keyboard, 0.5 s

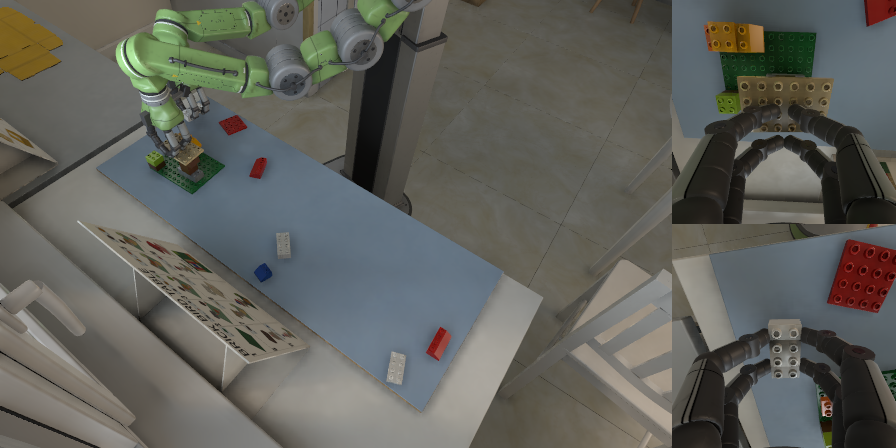R -376 860 1021, 0 100 0, 74 0 -68, 25, tips 18 -19 146, 18 22 146, -18 21 146, -18 -19 146. L -361 779 779, 0 100 0, 83 0 -56, 7, tips 18 11 146, 18 -12 146, -18 -6 144, -18 7 144. Base. Camera 919, 5 81 58, 100 -6 0

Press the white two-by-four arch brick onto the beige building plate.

R> x14 L> d4 f10 w6 k2 l1 x7
